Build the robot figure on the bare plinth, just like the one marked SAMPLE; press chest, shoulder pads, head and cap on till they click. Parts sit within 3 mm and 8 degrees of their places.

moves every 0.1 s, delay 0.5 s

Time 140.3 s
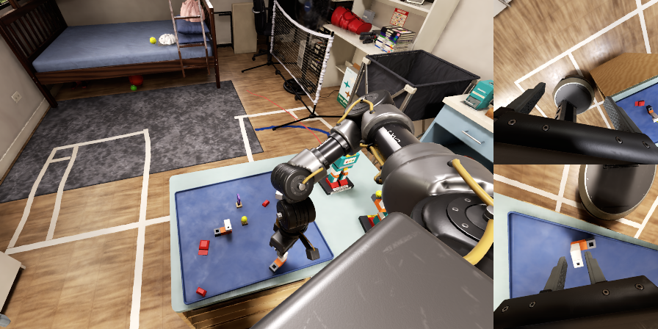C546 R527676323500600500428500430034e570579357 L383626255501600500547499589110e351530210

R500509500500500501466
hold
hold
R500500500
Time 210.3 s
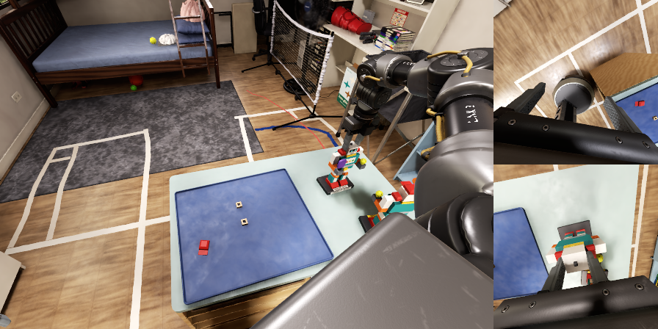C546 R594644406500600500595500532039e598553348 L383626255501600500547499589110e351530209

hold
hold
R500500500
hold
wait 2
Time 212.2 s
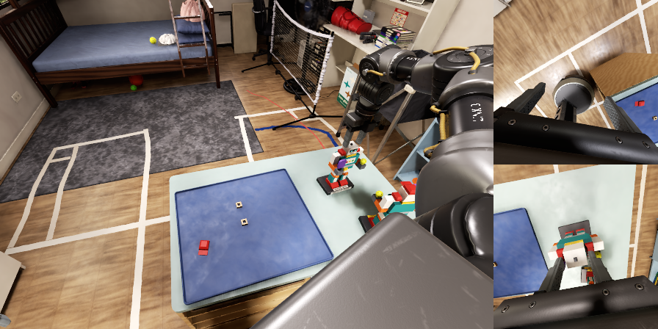C546 R593636406500600500595500532046e600549347 L383626255501600500547499589110e351530210

R443527470499504501500e485503510
R442527469500504501500
R442527468500504501500
R442528469500505501500
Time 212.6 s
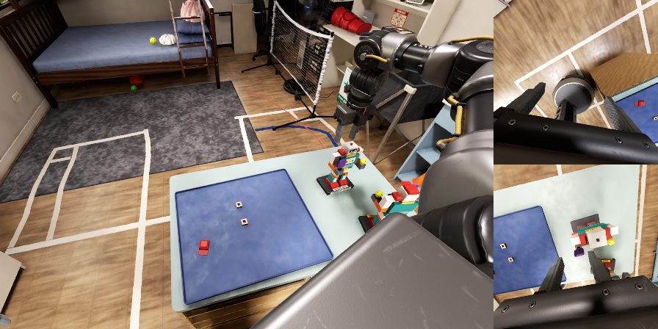C546 R576631397500600501596500526046e603549345 L383626255501600500547499589110e351530210

R442528469499505501500
R443528469499504501500
R443527469500504501500e454513519
R443527469500504501500
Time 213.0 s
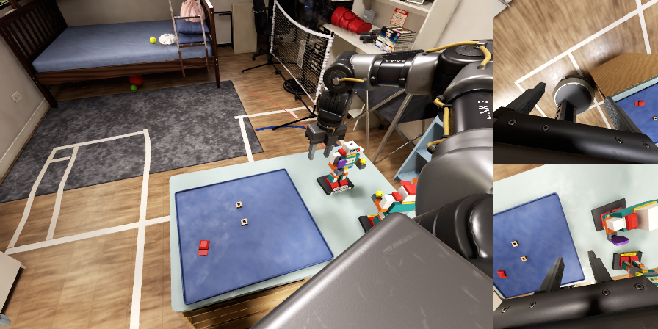C546 R553642385501600501598499520046e595551350 L383626255501600500547499588110e351530210

R443526470500504500500
R443527469500504500500
R443527470500505501500
R444527470500505501500e441523501
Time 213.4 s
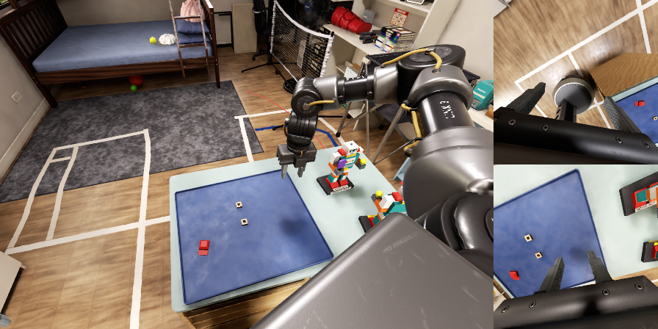C546 R530653372500600500599500514046e579556357 L383626255501600500547499589110e351530210

R444526470500504500500e438523497
R444526470500504500500e440522493
R444526470500504501500
R445526471500504501500
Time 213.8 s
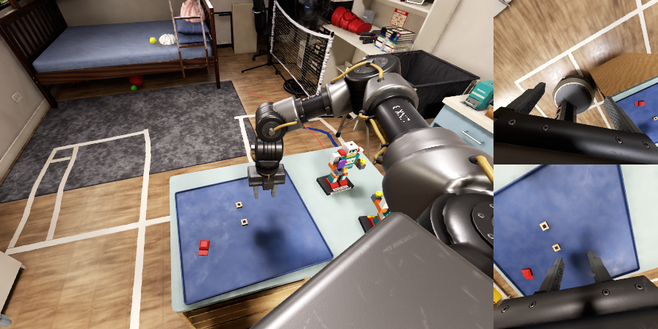C546 R507664360500600500600500508046e556565361 L383626255501600500547499589110e351530210

R449526472500504500500
R456524476500504500500
R467522482
R479518489501502501500
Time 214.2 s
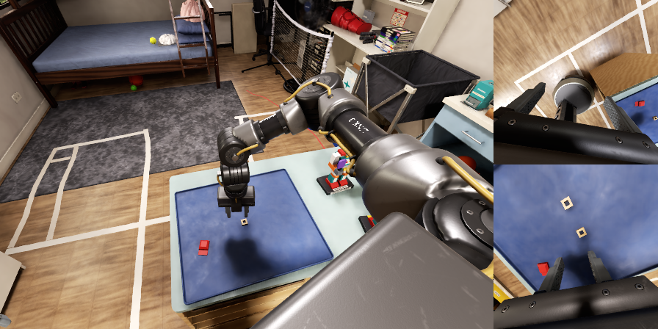C546 R485674348500600500600500501046e532574359 L383626255501600500547499589110e351530210

R490511495
hold
hold
hold
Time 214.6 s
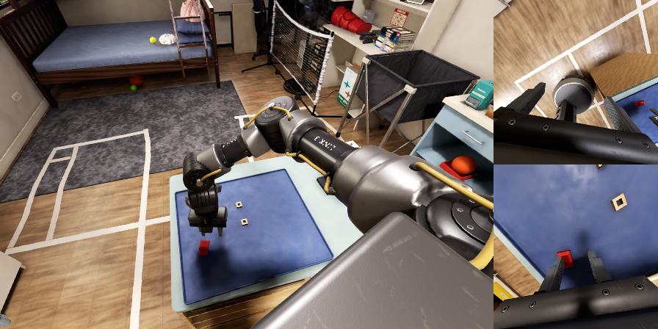C546 R465685338500600500600500496046e513584350 L383626255501600500547499589110e351530210

hold
hold
R500506500
R500512500499500500500
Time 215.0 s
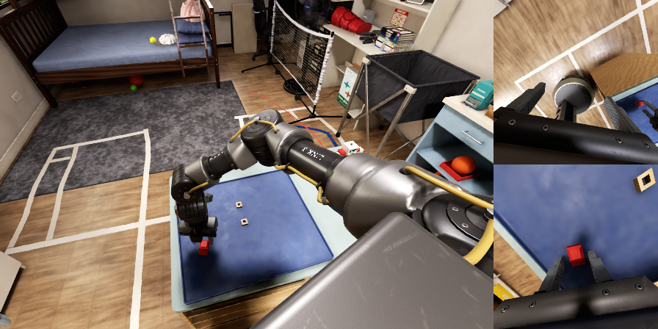C546 R461689336500600500600500495046e510586348 L383626255501600500547499588110e351530210

R500516500
R500514500
R500511500
R500507500501500500460
R501503500500500500460
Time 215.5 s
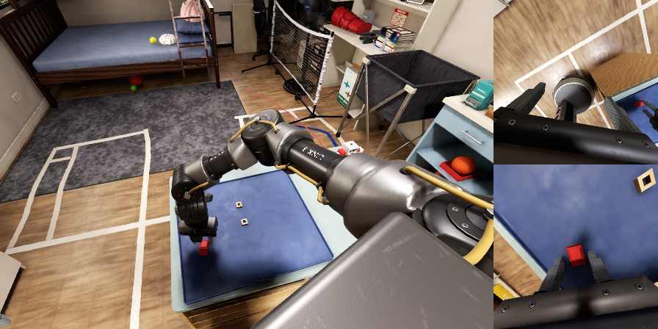C546 R461690336500600500600501495046e510588348 L383626255501600500547499589110e351530210

R501501500500500500460
R500500500500500500467
R500498500
R501488500
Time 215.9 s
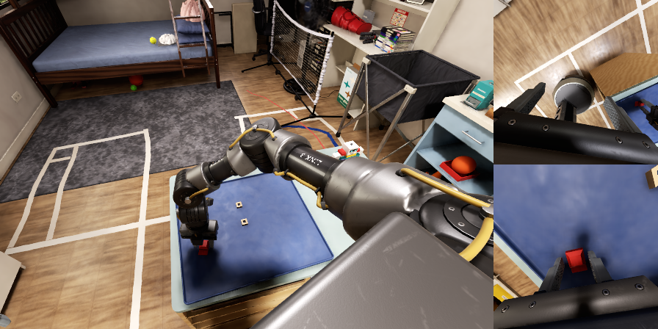C546 R461695336500600500600500495046e510591346 L383626255501600500547499589110e351530210

R505477503e505481510
R520470511500498500500
R537468520500497500500
R549470526499496500500
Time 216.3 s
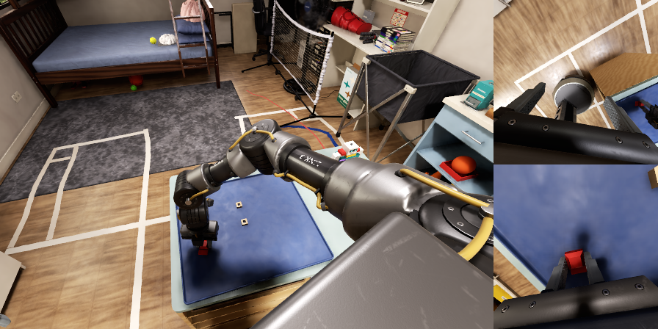C546 R461696336500600500600500495031e510591346 L383626255501600500547499589110e351530210

R554472528499496500500
R555474529500495499500
R555474529500495499500
R555474528500495499500e557473509
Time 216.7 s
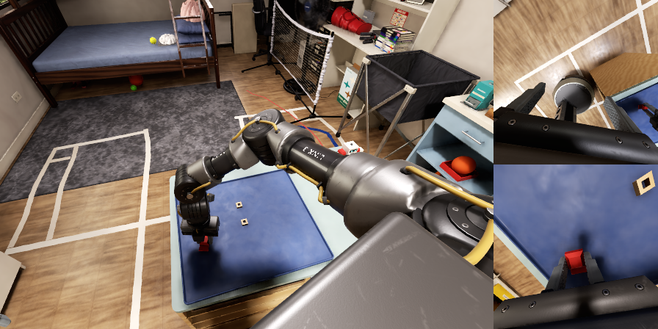C546 R466687339500600500600500496031e518582353 L383626255501600500547499588110e352530210

R556474529500496500500e558472505
R556474529500496500500
R555474529499496500500
R555474529499496499500
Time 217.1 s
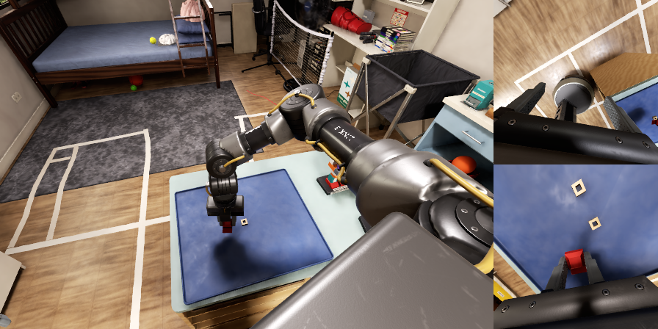C546 R490674351500600500600500504031e540572360 L383626255501600500547499589110e351530210

R554474528500496499500
R554474529500496500500
R555474529500496500500
R555475529500496500500e541485483
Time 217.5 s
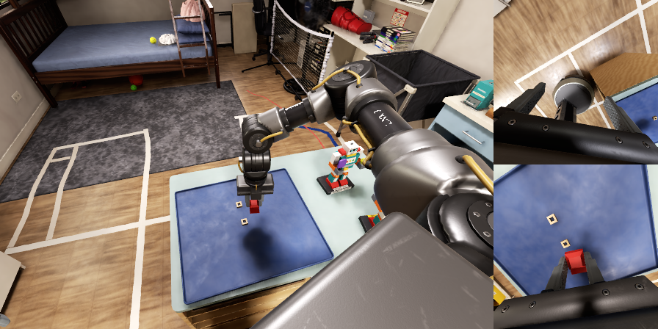C546 R509664362499600500600500509031e564561361 L383625255501600500547499589110e351529209

R555474529500495499500e534485484
R554474529500495499500e531488484
R554474529500496499500e526491485
R555474529500496500500e522493486
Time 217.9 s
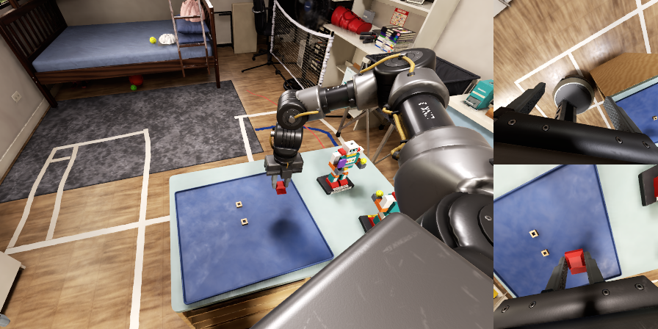C546 R532654373499600500599501515031e585555355 L383625255501600500547499589110e351529210

R555474529500496500500e517494489
R556474529501496499500e511492492
R555476529501496499500
R551481528500496499500
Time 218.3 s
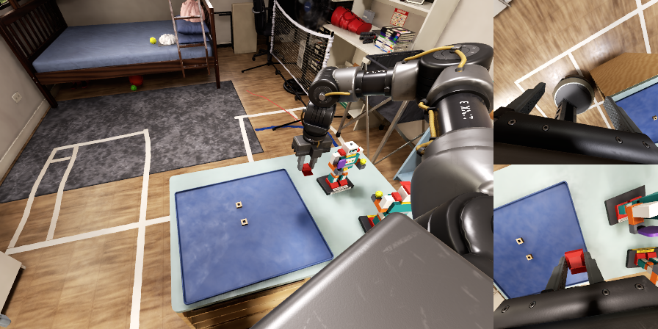C546 R554644385500600500598500521031e598551348 L383626255501600500547499588110e351530210

R546489525500496499500
R533504518
R519514511501498499500
R508513506501498499500
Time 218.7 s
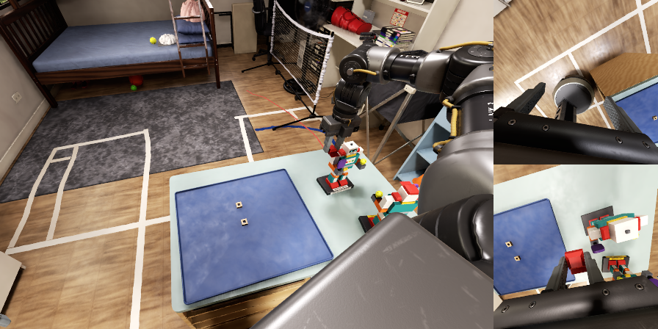C546 R576633397499600500596501526031e603548345 L383626255501600500547499588110e351530210

hold
hold
hold
hold
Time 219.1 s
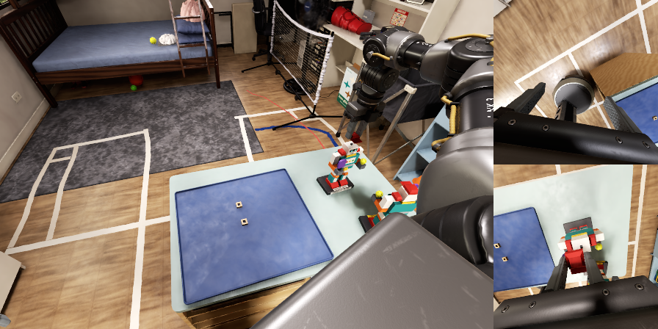C546 R593631405499600499595501531031e600548347 L383626255501600500547499588110e351530210

R500505500
R499510499
R499511499
R500509500
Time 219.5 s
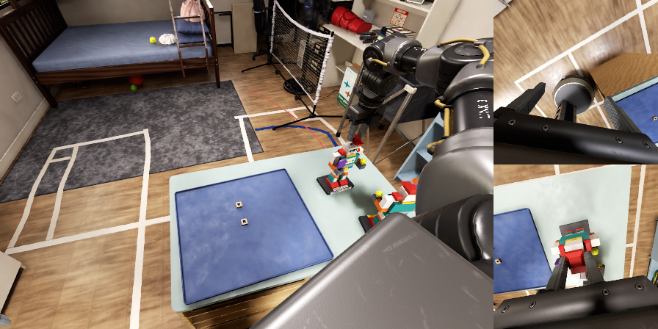C546 R594633406500600500595500532031e599549347 L383626255501600500547499589110e351530210

R500507500
R500506500
R500504500
hold
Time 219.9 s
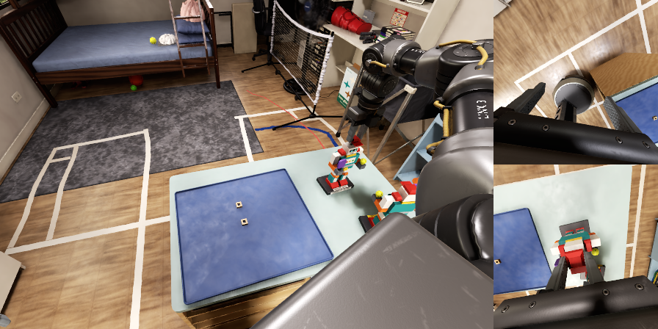C546 R594636406500600500595500532031e599550347 L383626255501600500547499589110e351530210

hold
hold
hold
hold
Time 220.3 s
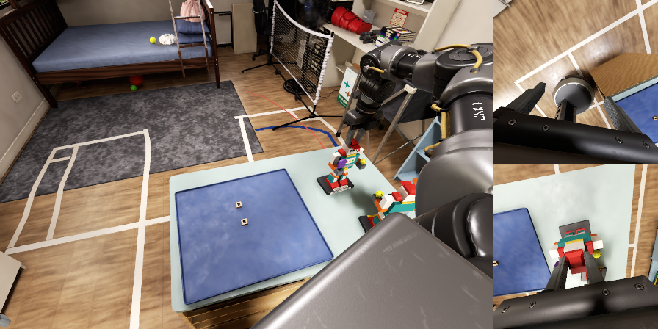C546 R594639406500600500595500532031e599551348 L383626255501600500547499588110e351530210

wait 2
R501503499
R501506499
R500508500
R500509500
R500511500
hold
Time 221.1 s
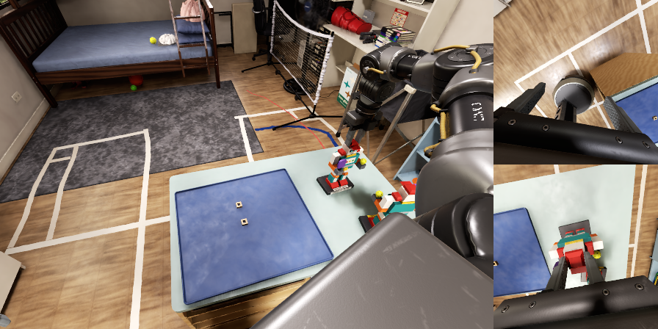C546 R594639406500600500595500532031e599551348 L383626255501600500547499589110e351530210

R501507500
R501504500
R501500500
R501498500
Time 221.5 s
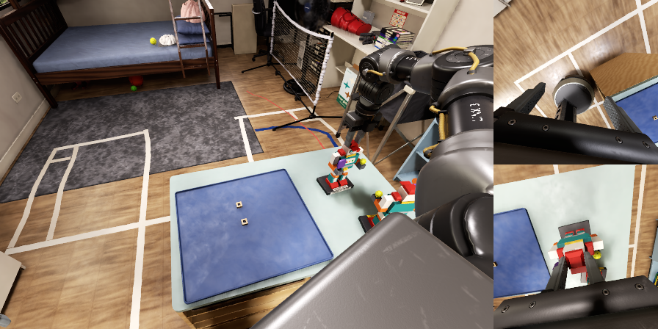C546 R594640407500600501595500532031e599552349 L383626255501600501547499588110e351530211

R501497500
hold
R500497500
hold
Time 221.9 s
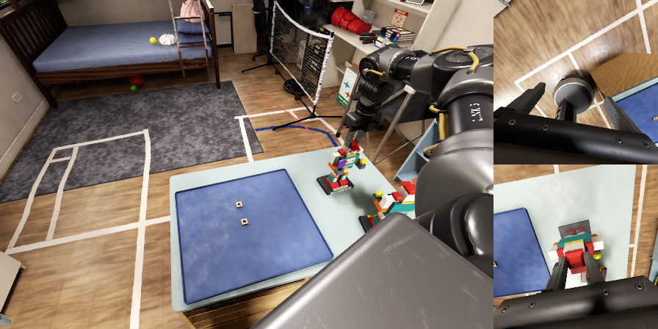C546 R594640406500600500595500532031e599552348 L383626255501600500547499589110e351530210

hold
R500499499
hold
hold
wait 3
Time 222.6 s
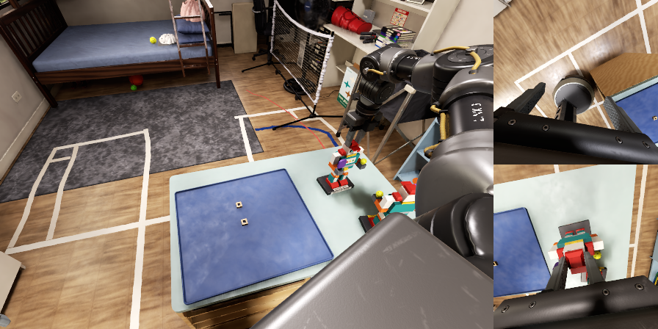C546 R594640406500600500595500532031e599552347 L383626255501600500547499589110e351530209

hold
hold
R500500499500500500510
R500500499500500500507
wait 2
R500497500
R499488500
R496478496
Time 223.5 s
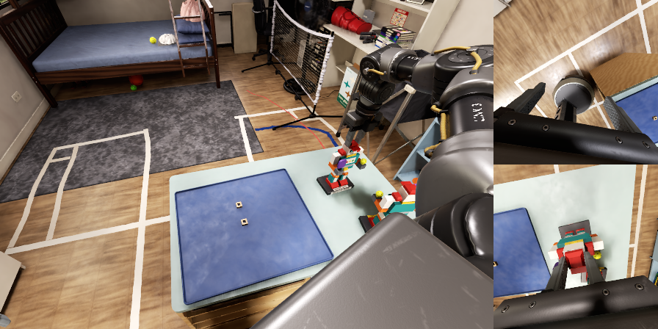C546 R594640406500600500595500532038e599552347 L383626255501600500547499589110e351530210

R486474485
R476475473
R469478464
R466480462499501500540e516489486
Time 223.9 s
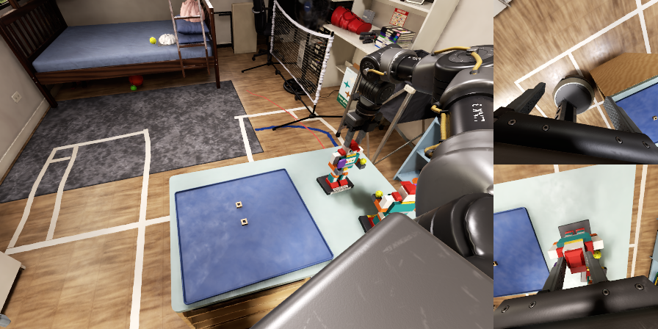C546 R594639406500600500595500532038e600551347 L383626255501600500547499589110e351530210

R468485464499501500540e511485489
R472489469499500500540e506487493
R479496475499500500540
R485501482499500500531
